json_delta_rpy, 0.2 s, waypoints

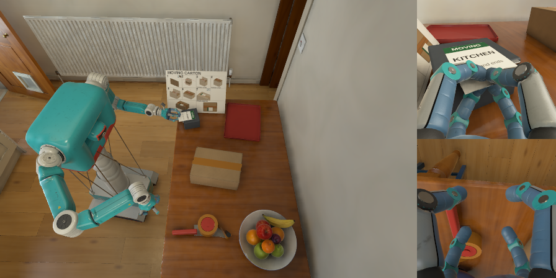R 513 -325 930, 7 3 -100, 51 86 6, 59, tips 0 -37 123, 36 0 123, 0 36 123, -36 0 123. L 477 352 824, 100 -8 1, -6 -69 72, 0, tips 0 6 118, 8 0 118, 0 -6 117, -6 0 117. Base. Camera 850 -660 2129, -9 55 -83, 98 18 1

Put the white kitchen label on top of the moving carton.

{"right": {"position": {"x": 0.6, "y": 0.2, "z": -0.2}, "rotation": {"roll": 0.3, "pitch": -0.6, "yaw": -0.1}, "thumb": {"thumb_x": 0.0, "thumb_y": -0.9, "thumb_z": 0.0}, "index": {"index_x": 1.0, "index_y": 0.0, "index_z": 0.1}, "middle": {"middle_x": 0.0, "middle_y": 0.1, "middle_z": -0.1}, "ring": {"ring_x": -0.3, "ring_y": 0.0, "ring_z": 0.1}}, "left": {"position": {"x": -22.3, "y": -8.7, "z": 16.5}, "rotation": {"roll": -0.1, "pitch": 0.3, "yaw": -0.1}, "thumb": {"thumb_x": 0.0, "thumb_y": -17.3, "thumb_z": -14.5}, "index": {"index_x": -27.6, "index_y": 0.0, "index_z": -25.0}, "middle": {"middle_x": 0.0, "middle_y": 24.9, "middle_z": -22.4}, "ring": {"ring_x": 24.6, "ring_y": 0.0, "ring_z": -22.5}}, "base": {"forward": -0.3, "left": 0.0, "turn_left": 0.0}}
